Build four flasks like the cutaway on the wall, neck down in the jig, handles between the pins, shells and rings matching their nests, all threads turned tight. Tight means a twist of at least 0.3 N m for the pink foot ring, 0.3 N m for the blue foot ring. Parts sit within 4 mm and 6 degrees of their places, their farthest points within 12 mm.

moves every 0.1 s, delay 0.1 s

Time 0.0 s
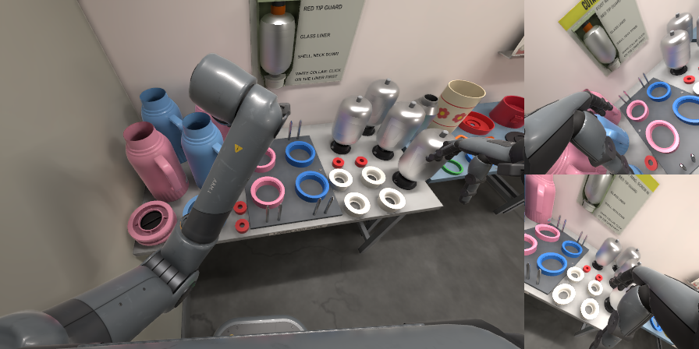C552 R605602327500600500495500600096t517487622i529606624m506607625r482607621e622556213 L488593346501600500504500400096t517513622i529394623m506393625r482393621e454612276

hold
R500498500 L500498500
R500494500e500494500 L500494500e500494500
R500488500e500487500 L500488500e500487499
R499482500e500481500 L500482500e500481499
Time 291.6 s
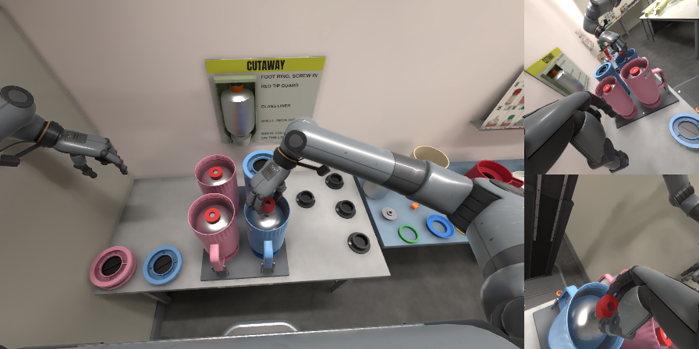C552 R502636330500600501416500445038t517519623i526574625m506573625r487542556e592584294 L392625349500600499403500474043t517495624i527413625m506456574r487459566e374563260

R500518499501500500500e499504498
R500519499e499504498
R500516500e498505498
R500514500e498505498
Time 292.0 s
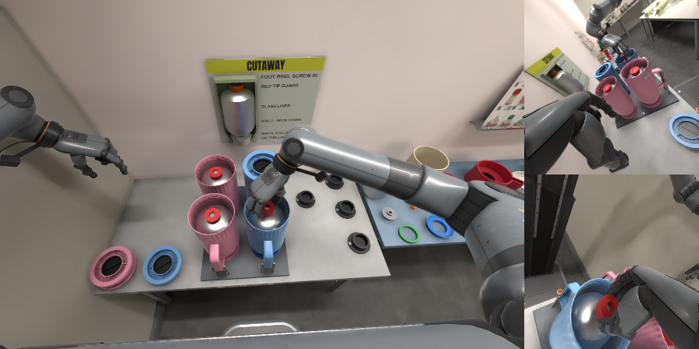C552 R502642330500600502416501445038t517519623i526574625m506573625r487542556e592585294 L392625349500600499403500474043t517495624i527413625m506456574r487459566e374563260

R501512500e498504499
R500510500
R500508499
hold
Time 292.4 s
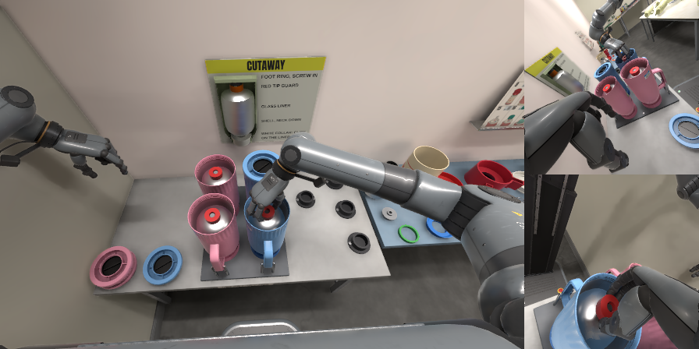C552 R502648330500600502416501445038t517519623i526574625m506573625r487542556e591587293 L392625349500600499403500474043t517495624i527413625m506456574r487459566e374563260

hold
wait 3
Rt501508499i500495500m500496499
Rt499500500i500499500m500499500
Rt500499500i500501500m500501500
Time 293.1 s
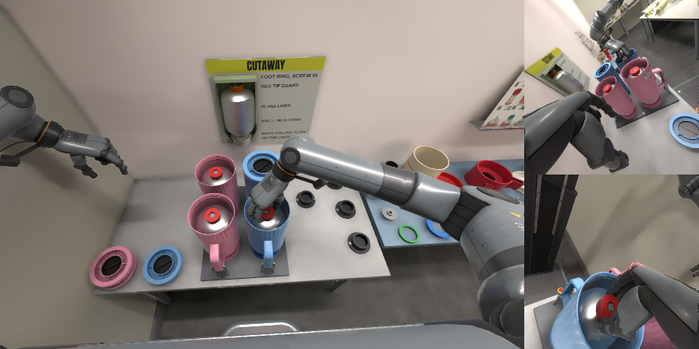C552 R502648330500600502416501445038t517519624i526574625m506574625r487542556e591588293 L392625349500600499403500474043t517495624i527413625m506456574r487459566e374563260

Rt500499500i500502500m500502500
Rt500499500i500503500m500503500
Rt500498500i500503500m500503500
Rt500492500i501508500m500508500r500499504
Rt501491500i501508500m500508500r500499505
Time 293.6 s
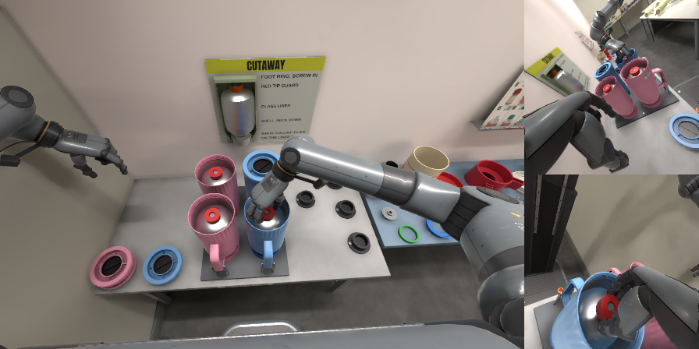C552 R502649330500600502416501445045t516516624i526577625m506577625r487542556e591588293 L392625349500600499403500474043t517495624i527413625m506456574r487459566e374563260

Rt501493500r500500506
Rr500499506
Rt500499500r500499505
hold
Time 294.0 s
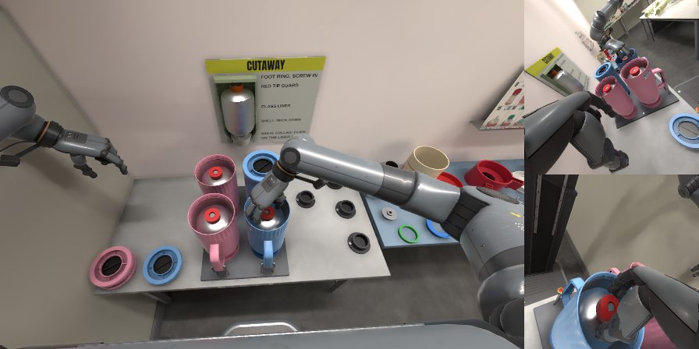C552 R502649330500600502416501445060t517508624i527585625m506584625r487541564e591588293 L392625349500600499403500474043t517495624i527413625m506456574r487459566e374563260

Rr500500502
R500500500
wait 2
Li500499500m500500501
Lt500504501i501494501m500499512
Lt500511500i501491500m500485534
Lt500516499i501485499m500463546
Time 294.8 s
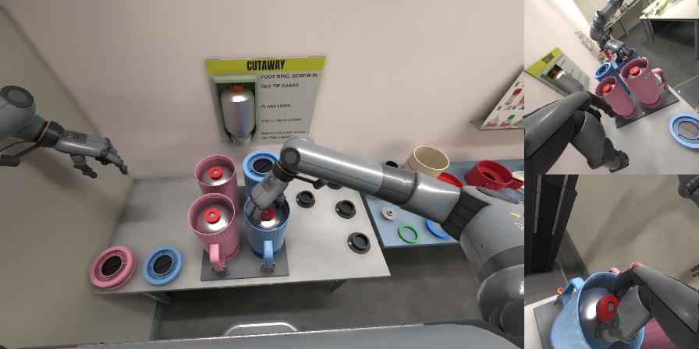C552 R502649330500600502416501445060t517508624i527585625m506585625r487540567e591588293 L392625349500600499403500474045t517495624i527411625m506456577r487459566e374563260

Lt500514498i501489499m500442537
Li501492499m500455518
Li500496499m500472502
Lm500487499
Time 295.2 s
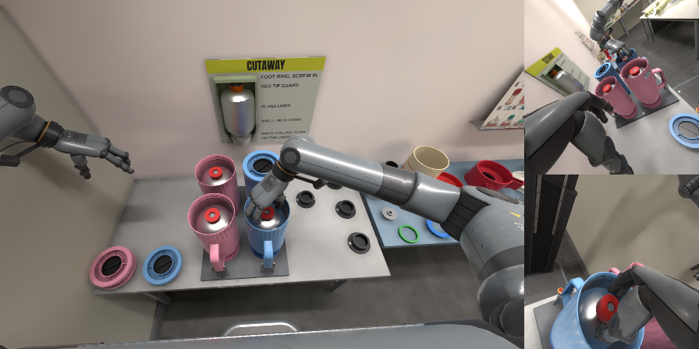C552 R502649330500600502416501445060t517508624i527585625m506585625r487540567e591588293 L392625349500600499403500474094t516511622i529396624m506406625r487459566e374563260

hold
Lt500498501i500501500m500501500
R500494500 L500499503500498500500t500488502i499506501m500509500
R500485500 L501498509499495500500t500483502i499511501m500512500
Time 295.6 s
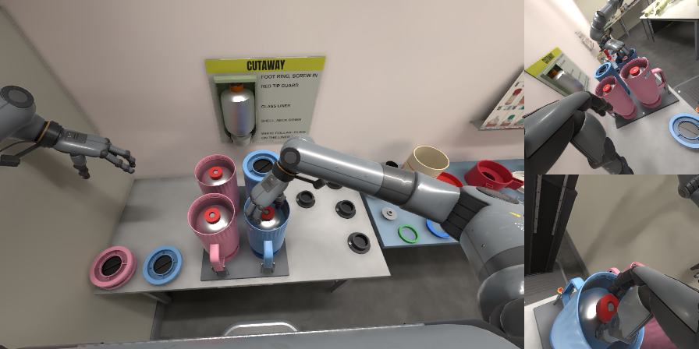C552 R502649330500600502416501445060t517508624i527585625m506585625r487540567e591588293 L392625349500600499403500474096t516512622i529395624m506394625r487459566e374563260

R501474501500501500500 L500500514499491500500t500488501i499510500m500512500
R503467501500503500500 L499504517499489501500t501493500m500512500
R511466504500506500500 L497510515499487501500i499506499m500512500
R521470509499509500500 L495517510499486501500i499509499m500512500e501501502
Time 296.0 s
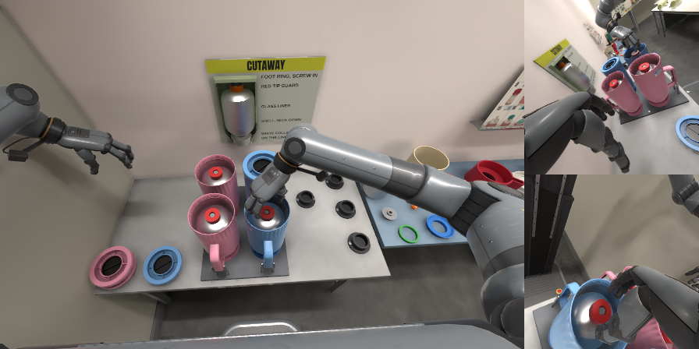C552 R503639330500600502415501447060t517508624i527585625m506585625r487540567e593584293 L392626354500600497407499463072t517498625i528409625m506409624r487459566e375564263

R533476514499511500500 L493522503499484501500t500498498i499510500m500505500e498500496
R541482517500512500500 L492526497499483502500t500492499i500504500m500504500e497503489
R544488518500513500500 L491529493499483502500t500489500i500504500m500502500
R545491519499514500500 L491529491500483501500t500497500m500504500
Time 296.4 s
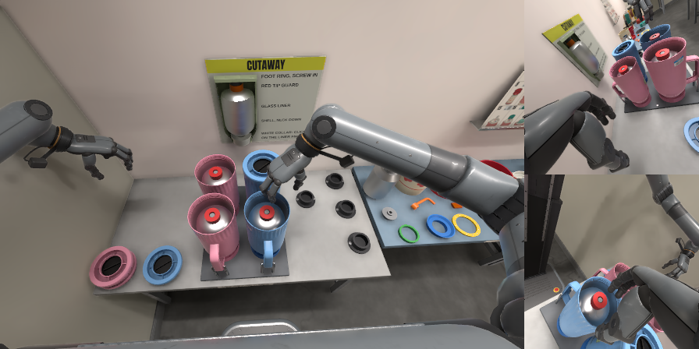C552 R516628336500600502408501461060t517508624i527585625m506585625r487540567e603577288 L389635356499600495418496442059t517494624i527418625m506419625r487459566e375565262

R545494520499513500500 L490531491500482501500t500499500m500501500
R545496520500513500500 L490532491500482501500t499500500
R546498520500513500500e515486485 L490532491500482501500t500495500i500502500m500501500r500500499
R546498520500513500500 L489533492500482502500t500498500i500501500m500499500r500501500
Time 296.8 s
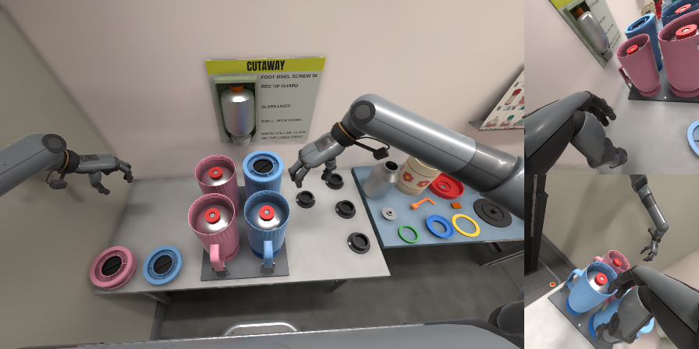C552 R535625344499600501402500480060t517508624i527585625m506585625r487540567e611572281 L385649352499600493437494423052t517489624i527420625m506421625r487459566e374568256

R546498520500513499500 L488534492500483502500t500498500i500502500m500501500
R546498519500513499500 L488535493501483501500i500499500m500499500r500500501
R543498518500513500500 L486537494501482501500e503512498
R539498517500512500500 L485539495501482501500i500499500e505515501
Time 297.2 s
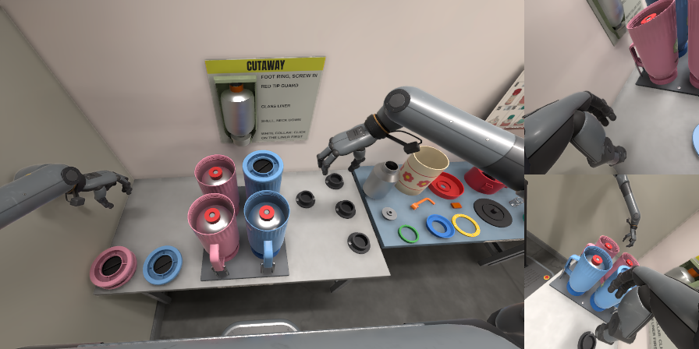C552 R555624353500600501400500500060t517508624i527585625m506585625r487540567e616567275 L380663349499600493460493409048t517486624i526422625m506421625r487460566e374572253

R531498514500509500500 L484539496502482501500
R521500509499506499500 L483541496502482501500
R511500505500503499500 L482541491502483501500
L482541483502483501500
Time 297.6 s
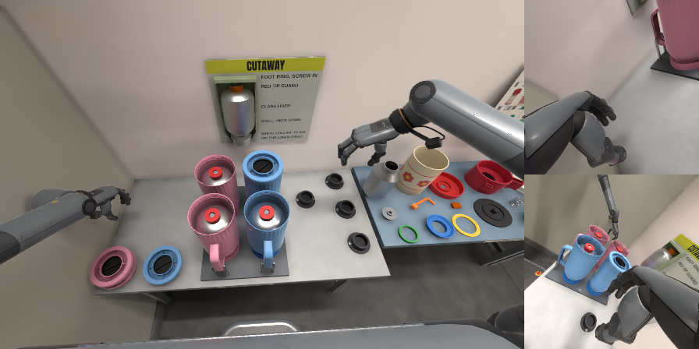C552 R569623358500600500401499514060t517508624i527585625m506585625r487540567e617566273 L373680347500600494486494401049t517486624i527421625m506421625r487460567e377580253

L485533471502482501500
R500500499500500500500 L489523459502482500500
L492512453502483500500
L495504454502485501500
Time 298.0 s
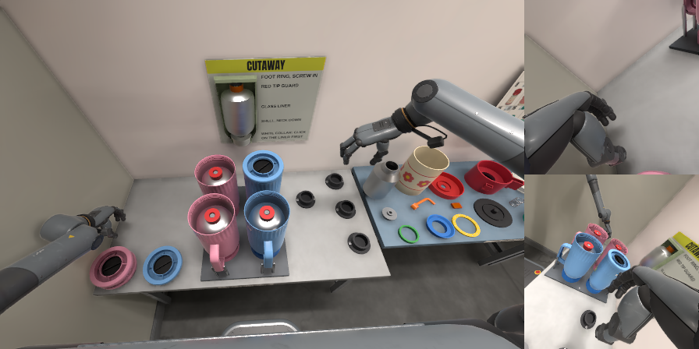C552 R570623359500600501401500515060t517508624i527585625m506585625r487540567e617566273 L367694335501600497512497401049t517486624i527421625m506421625r487460567e382593242

L496500463502488501500
L496500475501492500500
R500500501 L498500487500496500500
L499501495
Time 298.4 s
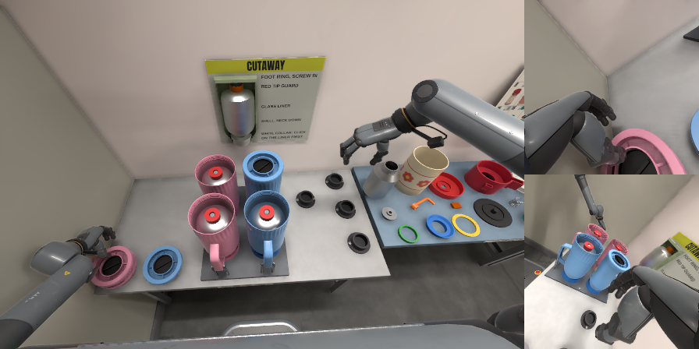C552 R570623359500600501401500515060t517508624i527585625m506585625r487540567e617566274 L365695320501600500530499404049t517486624i527421625m506421625r487460567e386599224

hold
hold
L500499500
hold
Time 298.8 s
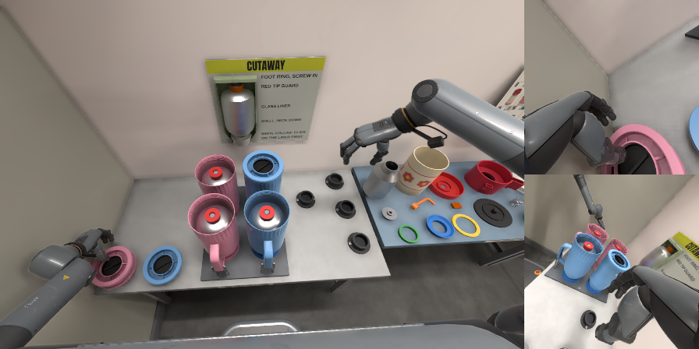C552 R570623359500600501401500515060t517508624i527585625m506585625r487540567e617566273 L365695319501600499531499405049t517486624i527421625m506421625r487460567e387599223

hold
L500502500
L500510500
L500518500
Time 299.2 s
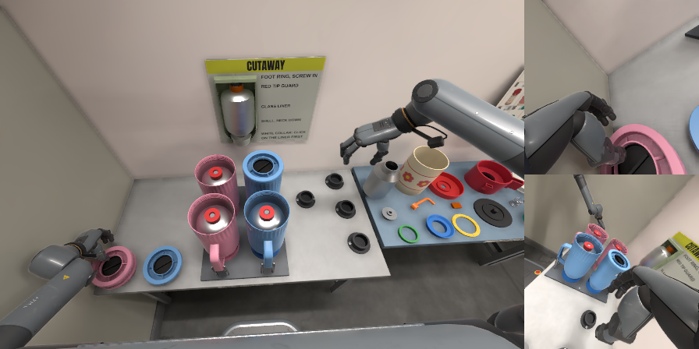C552 R570623359500600501401500515060t517508624i527585625m506585625r487540567e617566273 L365696319501600499531499405049t517486624i527421625m506421625r487460567e387599223

L500520499500499500500
L500516500
L500509500
hold
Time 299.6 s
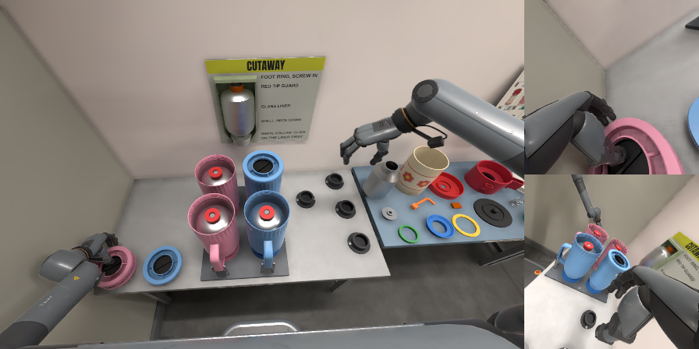C552 R570623359500600501401500515060t517508624i527585625m506585625r487540567e617566273 L365703319501600499531499405049t517486624i527421625m506421625r487460567e391603226

hold
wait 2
Lt500495500i500505500m500505500
hold
Lt500495500i500505500m500505500
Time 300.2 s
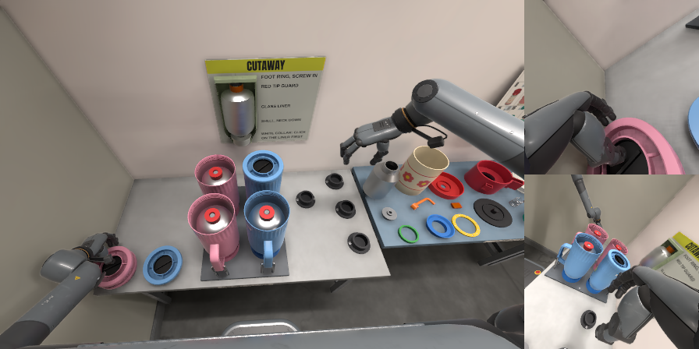C552 R570623359500600501401500515060t517508624i527585625m506585625r487540567e617566273 L365704319501600499532499405048t517486624i526421625m506421625r487460567e391604226

Lt500496500i500505500m500505500
Lt500496500i500505500m500505500
Lt500496500i500505500m500505500
Lt500496500i500505500m500505500
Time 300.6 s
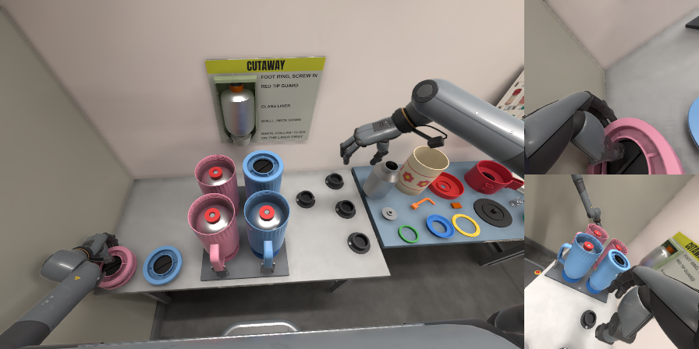C552 R570623359500600501401500515060t517508624i527585625m506585625r487540567e617566273 L365704319501600499532499405035t517480624i526428625m506428625r487460567e391604226

Lt500499500i500501500m500501500
Lt501491498i500503499m500503499r500500499
Lt501483496i500507498m500506497r500500497
Lt502478494i499510497m500509496
Lr500500497
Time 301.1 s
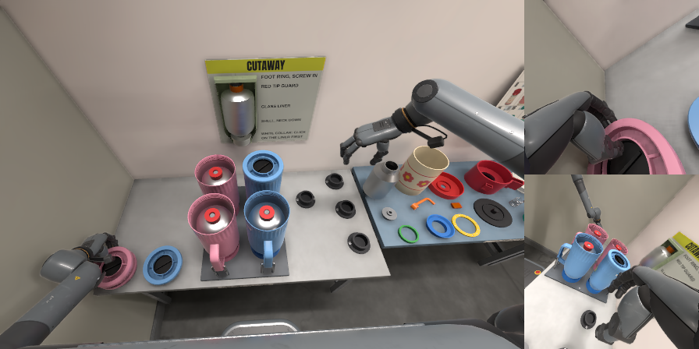C552 R570623359500600501401500515060t517508624i527585625m506585625r487540567e617566273 L365704319501600499532499405030t517477623i526430625m506430624r487460565e391604226

L500495500i499511498m500511497r500500497
L500487500r500500497
L502478500499499500500r500500497
L505471500498498501500
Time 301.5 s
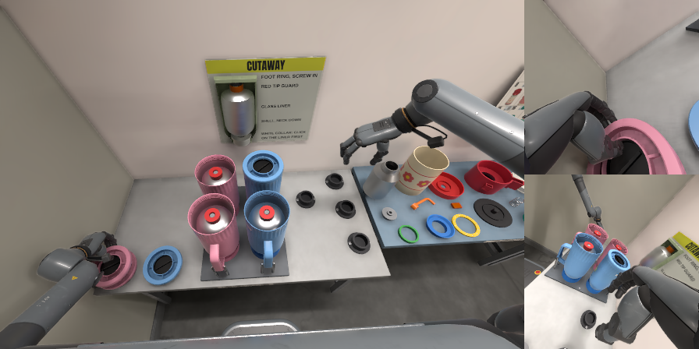C552 R570623359500600501401500515060t517508624i527585625m506585625r487540567e617566273 L365700319501600499532499405029t517477623i526431625m506431625r487460562e390603225

L509464500497497501500i499511497r500500497
L513456502496496501500
L515452504496496501500
L517451505496496501500r500499498e487479493
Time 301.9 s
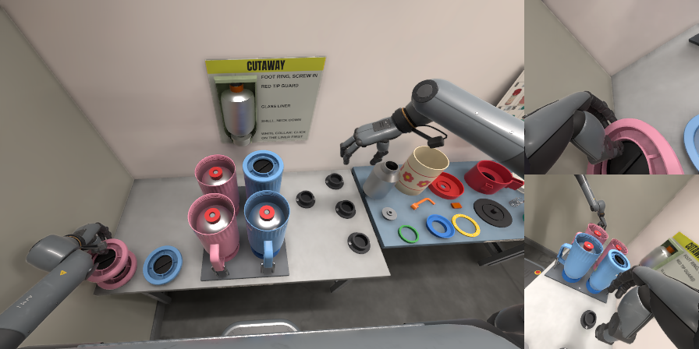C552 R570623359500600501401500515060t517508624i527585625m506585625r487540567e617566273 L369683319499600495537496407029t517477623i525431625m506431625r487460559e386597219

L520451507497496501500e488481497
L522452510498496501500e490485501
L525455513499497500500t502479494r500499499
L529458518500497500500
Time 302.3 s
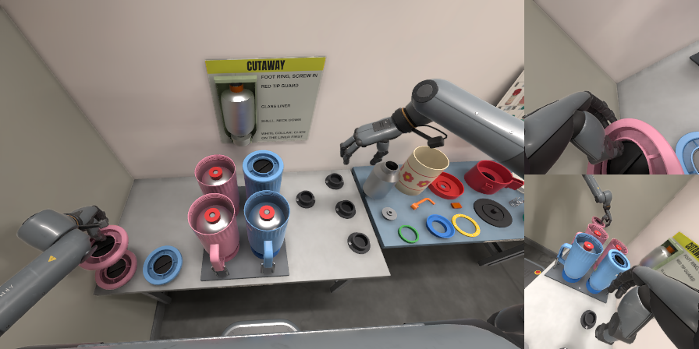C552 R570623359500600501401500515060t517508624i527585625m506585625r487540567e617566273 L378662322498600491542493410029t517477623i525431625m506431625r487459557e381589217

L532463522500497500500
L534470526500497500500
L537475528500497500500
L540477527501497500500
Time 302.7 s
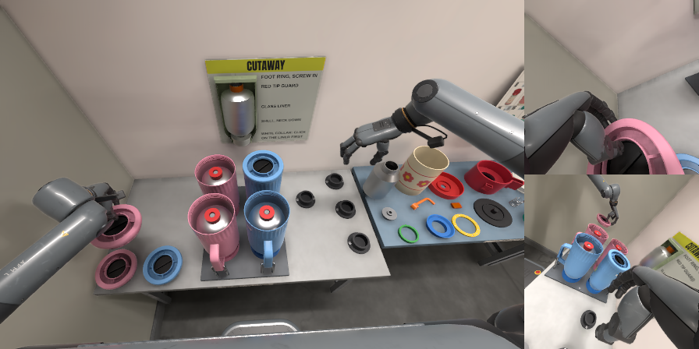C552 R570623359500600501401500515060t517508624i527585625m506585625r487540567e617566273 L392647332498600492546494412029t517477623i525431625m506431625r486458556e381590225

L543477522501498499500e507512533
L545477516501498499500e508510531
L547477511502498499500e510511529
L548477506502498499500
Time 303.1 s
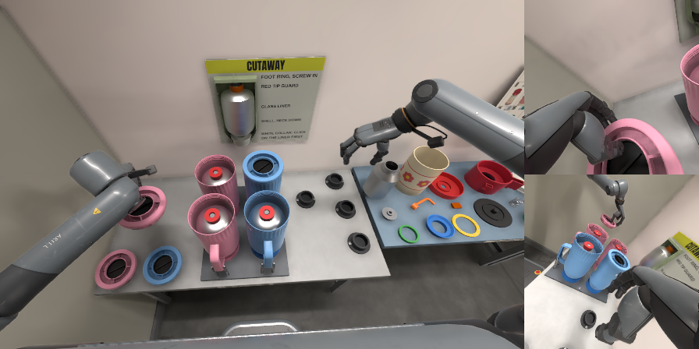C552 R570623359500600501401500515060t517508624i527585625m506585625r487540567e617566273 L411637341499600493549495413029t517477623i525431625m506431625r486458556e384596239

L548478500501498499500
L549479496501498499500
L550484494502499499500
L551491493502499500500
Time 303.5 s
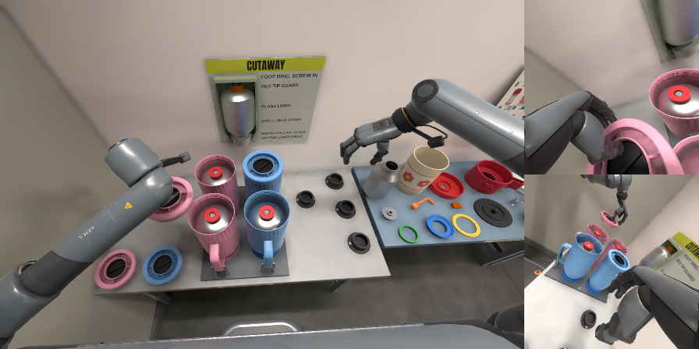C552 R570623359500600501401500515060t517508624i527585625m506585625r487540567e617566273 L432628340500600496552497415029t517477623i525431625m506431625r486458556e390601250

L549502493501499500500e522512521
L543513494501499499500e521511516
L533518496501499499500e517510508
L521516498501499499500e512507503
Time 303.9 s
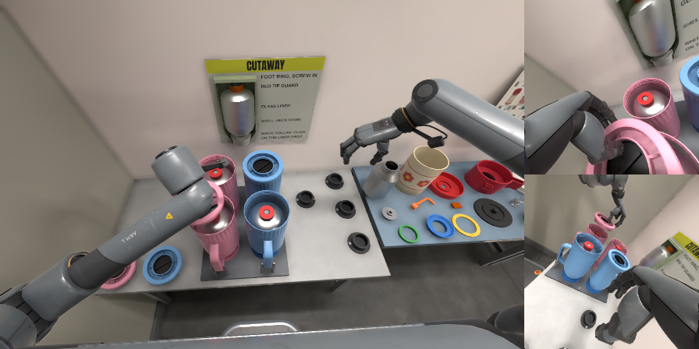C552 R570623359500600501401500515060t517508624i527585625m506585625r487540567e617565273 L452630338500600499554499416029t517477623i525431625m506431625r486458556e399607259

L510511499
L503505499
hold
hold
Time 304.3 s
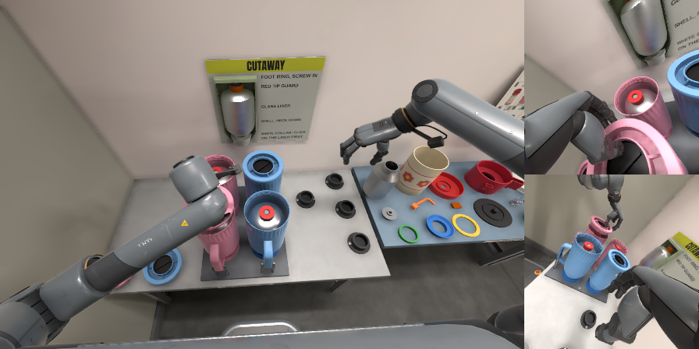C552 R570623359500600501401500515060t517508624i527585625m506585625r487540567e617566273 L456634337500600499554499416029t517477623i525431625m506431625r486458556e403609260

hold
hold
L498502501505500503500
L497504502510500506500
L498505501509500505500
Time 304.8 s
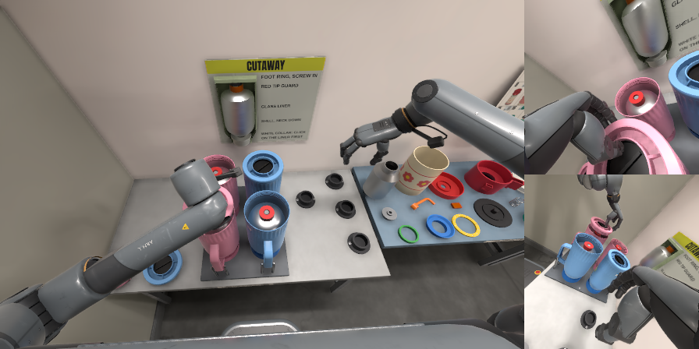C552 R570623359500600501401500515060t517508624i527585625m506585625r487540567e617566273 L456635338497600504554505416029t517477623i525431625m506431625r486458556e402609259

L500505500505500503500
L502504498
L503502496
L503501495
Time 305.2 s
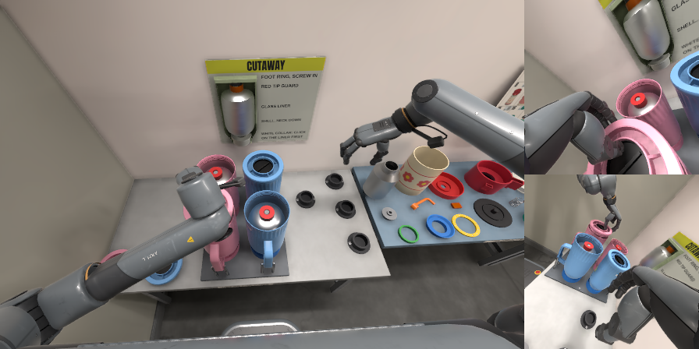C552 R570623359500600501401500515060t517508624i527585625m506585625r487540567e617566273 L456637338493599511554513417029t517477623i525431625m506431625r486458556e401609257

L503501495499500499500
L501504498495500497500
L498507502492500495500
L497509504493500495500
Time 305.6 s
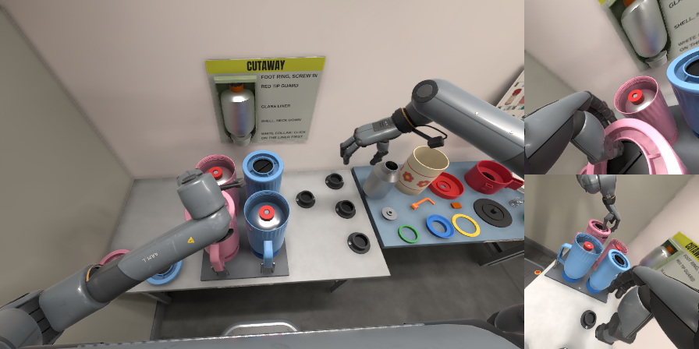C552 R570623359500600501401500515060t517508624i527585625m506585625r487540567e617566273 L456638336496600506554507416029t517477623i525431625m506431625r486458556e402610257

L497508504494500496500
L499504502
L500500501499500499500
L500500500
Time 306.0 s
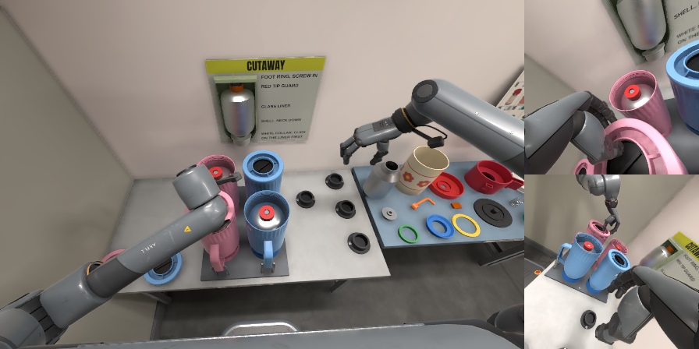C552 R570623359500600501401500515060t517508624i527585625m506585625r487540567e617566273 L456641337501600499554499416029t517477623i525431625m506431625r486458556e403610257

hold
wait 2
L500502500t501490498i500505499m500505498
L500503500t501500500i500501500m500501500
Lt500501500i500499500m500499500
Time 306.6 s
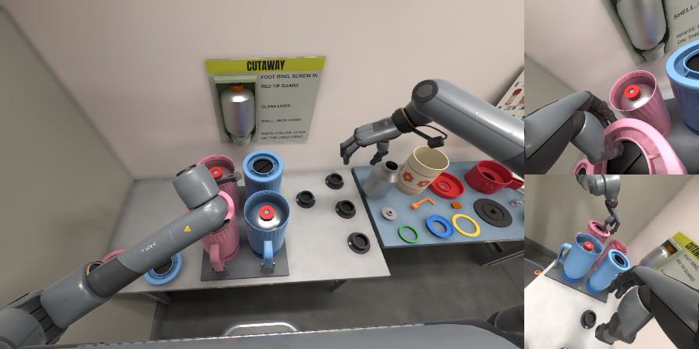C552 R570623359500600501401500515060t517508624i527585625m506585625r487540567e617566273 L456641338501600499554499416029t517477623i525431625m506431625r486458556e403610257

L499498500t500501500i500498500m500498500
L500490500t500501500i500498500m500498500e497497504
L501483498t500502500i500497500m500497500
L507486489t500506500i501493500m500493500r500501504
